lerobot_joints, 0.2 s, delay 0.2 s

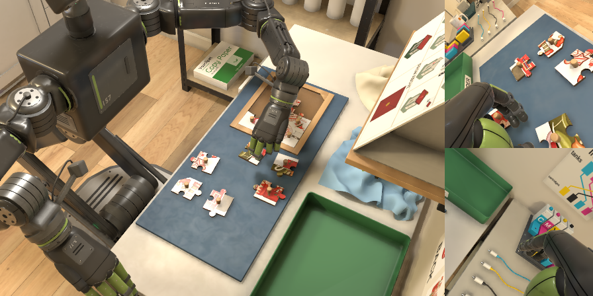R joints 82 79 -44 99 -97 93 -163, 441 -449 226, 0 0 -100, 100 0 0, 96, tips 15 -12 123, 21 106 124, 4 106 125, -13 107 122, -28 104 102. L joints 89 37 -84 87 113 -67 -43, 495 81 68, -1 0 -100, -2 100 0, 26, tips 15 -26 125, 24 -67 125, 7 -68 126, -10 -40 66, -21 -39 59. Torso joints 280. Base. Camera 792 -642 1010, -32 55 -77, 86 50 0
{"right_j1.pos": 81.8, "right_j2.pos": 79.3, "right_j3.pos": -43.9, "right_j4.pos": 99.4, "right_j5.pos": -97.2, "right_j6.pos": 92.7, "right_j7.pos": -163.3, "right_grip.pos": 100, "right_thumb_x.pos": 15.0, "right_thumb_y.pos": -11.9, "right_thumb_z.pos": 123.1, "right_index_x.pos": 21.1, "right_index_y.pos": 105.6, "right_index_z.pos": 124.2, "right_middle_x.pos": 4.0, "right_middle_y.pos": 106.2, "right_middle_z.pos": 125.3, "right_ring_x.pos": -12.5, "right_ring_y.pos": 106.7, "right_ring_z.pos": 121.6, "right_little_x.pos": -28.1, "right_little_y.pos": 104.4, "right_little_z.pos": 102.2, "left_j1.pos": 89.1, "left_j2.pos": 37.4, "left_j3.pos": -83.8, "left_j4.pos": 87.4, "left_j5.pos": 113.3, "left_j6.pos": -67.3, "left_j7.pos": -42.5, "left_grip.pos": 28, "left_thumb_x.pos": 15.0, "left_thumb_y.pos": -26.0, "left_thumb_z.pos": 124.6, "left_index_x.pos": 23.7, "left_index_y.pos": -67.4, "left_index_z.pos": 125.4, "left_middle_x.pos": 6.8, "left_middle_y.pos": -67.5, "left_middle_z.pos": 125.7, "left_ring_x.pos": -9.9, "left_ring_y.pos": -40.4, "left_ring_z.pos": 65.8, "left_little_x.pos": -21.1, "left_little_y.pos": -39.4, "left_little_z.pos": 59.2, "t1.pos": 280.1, "forward.pos": 0.0, "left.pos": 0.0, "turn_left.pos": 0.0}

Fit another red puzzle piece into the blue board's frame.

{"right_j1.pos": 81.9, "right_j2.pos": 79.3, "right_j3.pos": -43.9, "right_j4.pos": 99.4, "right_j5.pos": -97.2, "right_j6.pos": 92.7, "right_j7.pos": -163.2, "right_grip.pos": 100, "right_thumb_x.pos": 14.9, "right_thumb_y.pos": -11.9, "right_thumb_z.pos": 123.1, "right_index_x.pos": 21.1, "right_index_y.pos": 105.6, "right_index_z.pos": 124.2, "right_middle_x.pos": 3.9, "right_middle_y.pos": 106.2, "right_middle_z.pos": 125.3, "right_ring_x.pos": -12.6, "right_ring_y.pos": 106.7, "right_ring_z.pos": 121.6, "right_little_x.pos": -28.2, "right_little_y.pos": 104.3, "right_little_z.pos": 102.2, "left_j1.pos": 88.7, "left_j2.pos": 22.1, "left_j3.pos": -83.1, "left_j4.pos": 77.4, "left_j5.pos": 117.1, "left_j6.pos": -73.2, "left_j7.pos": -54.3, "left_grip.pos": 27, "left_thumb_x.pos": 15.0, "left_thumb_y.pos": -26.1, "left_thumb_z.pos": 124.6, "left_index_x.pos": 23.7, "left_index_y.pos": -67.4, "left_index_z.pos": 125.4, "left_middle_x.pos": 6.8, "left_middle_y.pos": -67.5, "left_middle_z.pos": 125.7, "left_ring_x.pos": -9.9, "left_ring_y.pos": -40.4, "left_ring_z.pos": 65.0, "left_little_x.pos": -21.6, "left_little_y.pos": -39.5, "left_little_z.pos": 58.7, "t1.pos": 280.1, "forward.pos": 0.0, "left.pos": -0.1, "turn_left.pos": 0.0}
